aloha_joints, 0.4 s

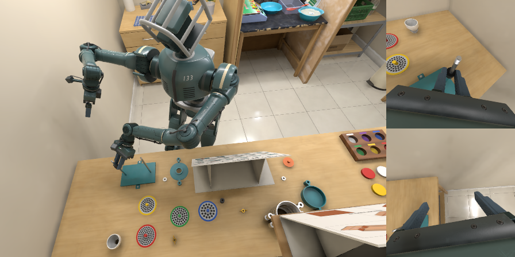R joints 125 80 -102 133 -101 109 98, 360 -389 318, 31 -40 -86, -79 -61 0, 110. L joints 82 -9 -102 77 -144 70 88, 530 -168 138, 71 -18 -68, -25 -97 -1, 19. Torso joints 414. Base. Camera 688 371 983, -49 -27 -83, -41 91 -6
[1.433, -0.159, -1.780, 1.345, -2.516, 1.219, 1.528, 0.18, 2.174, 1.403, -1.773, 2.329, -1.768, 1.906, 1.714, 1.00, 0.414, 0.000, 0.000, 0.000]

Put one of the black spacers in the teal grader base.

[1.310, -0.184, -1.855, 1.240, -2.626, 1.118, 1.573, 0.00, 2.174, 1.403, -1.773, 2.328, -1.768, 1.905, 1.713, 1.00, 0.414, 0.000, 0.000, 0.000]
